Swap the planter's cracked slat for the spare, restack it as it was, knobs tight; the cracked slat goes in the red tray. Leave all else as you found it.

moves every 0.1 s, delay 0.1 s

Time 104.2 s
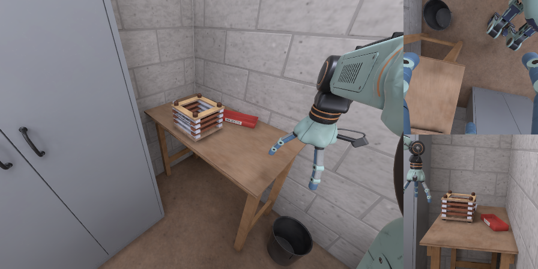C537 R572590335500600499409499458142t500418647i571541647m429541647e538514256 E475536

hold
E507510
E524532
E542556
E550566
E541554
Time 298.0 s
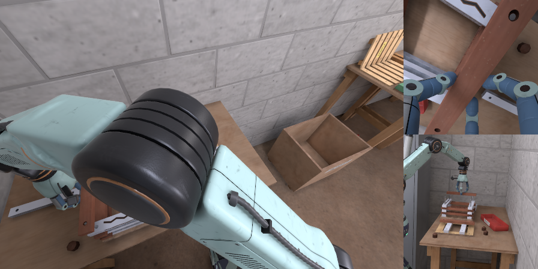C554 R409626289503600501406503465035t500471647i518514644m481514644e488535268 E487553

R500481500
R500487500
R500493500
hold
hold
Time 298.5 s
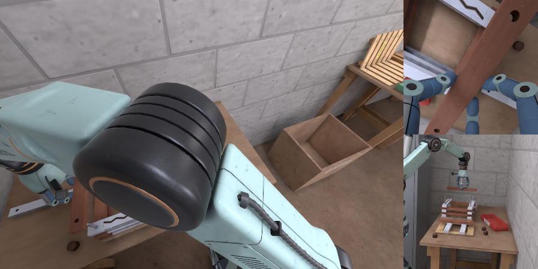C554 R409618289503600501406503465034t500471647i518514644m482514644e490534267 E487553

hold
R510499504
R522497509
R535494515
R544493519
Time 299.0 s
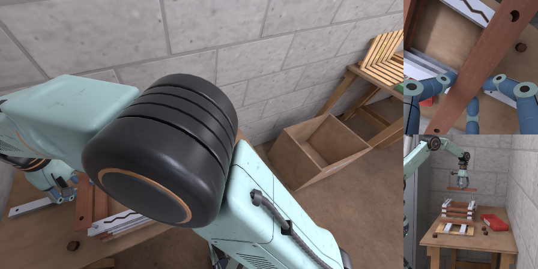C554 R415617291503600501406503465034t500471647i518514644m482514644e497528268 E487553

R549493521
R550493522
R551493522500499499500
R551494522
R550499522
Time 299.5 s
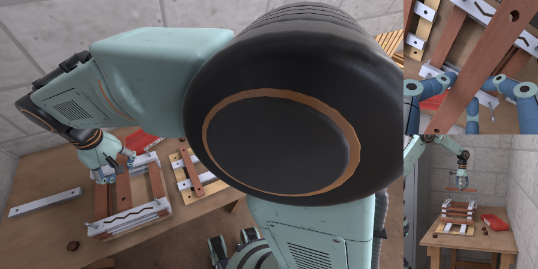C554 R440613302502600501407502465034t500471647i518514644m482514644e513519269 E487553

R550505521
R548513521
R546520520500499499500
R545526520
R543530519
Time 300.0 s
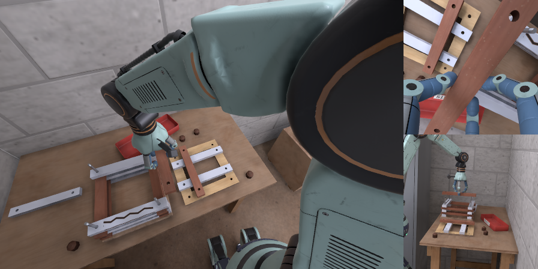C554 R466618314502600500407502464034t500471647i518514644m482514644e528514269 E487553

R540532518
R540533517
R541533518500499499500
R541533518t500511496i497493498m504493498
R541533518
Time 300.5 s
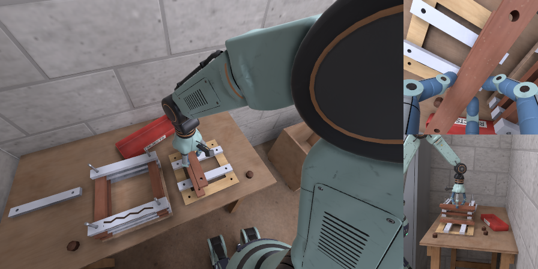C554 R490636324503600499407502463034t500471647i518514644m482514644e531515274 E487553

R539533517
R530534514
R520534510
R509528505
R503519501
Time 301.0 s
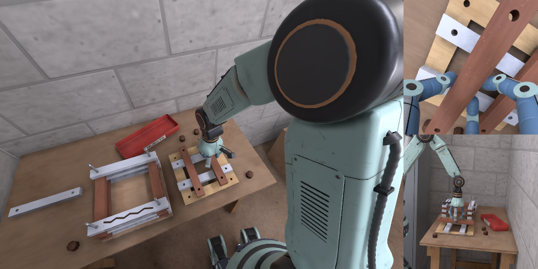C554 R508656332503600499407502463034t500471647i518514644m482514644e530522288 E487553

R500512499
R499508499
R500505500
hold
hold
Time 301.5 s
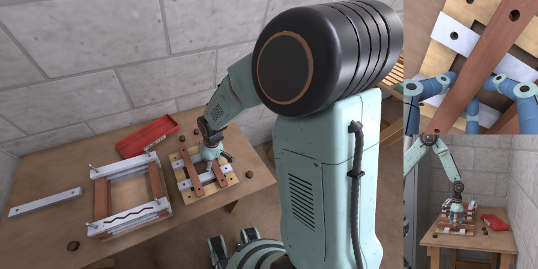C554 R508661332503600500407503463034t500471647i518514644m482514644e529524291 E487553

R500500500t500508497i497496498m503495498
Rt500503499i499498499m501498499
R500499500t500499500i501500500m499501500
R500497500t500497500i503501500m497502500
R500488500500499501500t500495500i505502500m495502500
R499478499500500502500t500483500i519509502m480509502
R494469494500505502500t500483500i520509502m479509502
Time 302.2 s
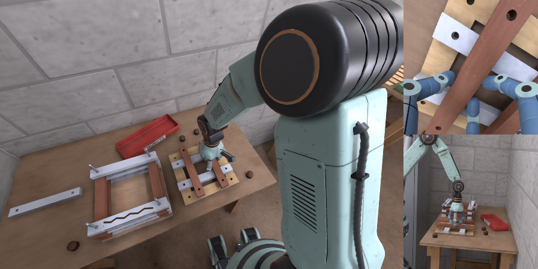C554 R508657332502600500408502462042t500466647i521516644m479516644e531521287 E487553

R487464489500510502500t500488500i517507502m483507502
R480466484500514501500
R475469480499518500500i504501500m496501500
R474471478499519500500
R474471478500519501500
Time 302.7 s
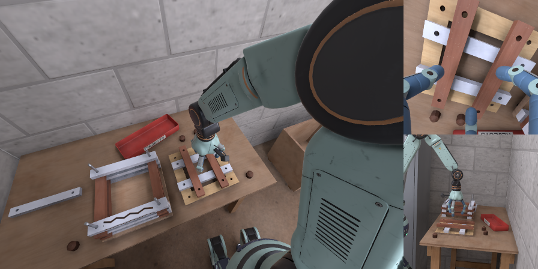C554 R499639324501600500401501486079t500452647i540524646m459524647e534514273 E487553

R474471478500519501500i501500500
R473471478499520501500
R473472479499519500500
R474473479499519500500
R473475478499519501500
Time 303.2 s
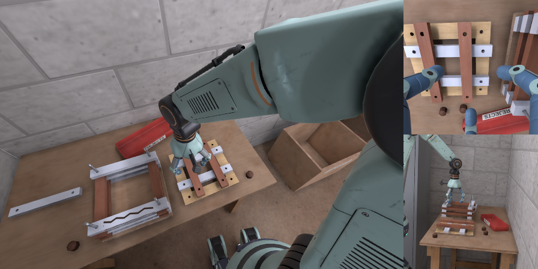C554 R486625313501600501402500518080t500452647i541524646m459524647e537510264 E487553

R472478477499519501500
R471483475499520501500
R469488475499520501500
R468493475499519500500
R466496473499519500500
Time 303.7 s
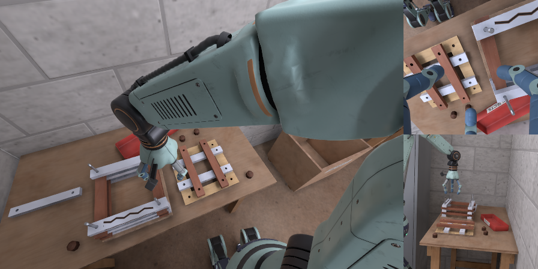C554 R470614300500600500415500553080t500452647i541524646m458524647e536510261 E487553

R466499472499519501500
R466500472500519501500
R466501472500519501500
R467503473499519501500
R471507477499520501500
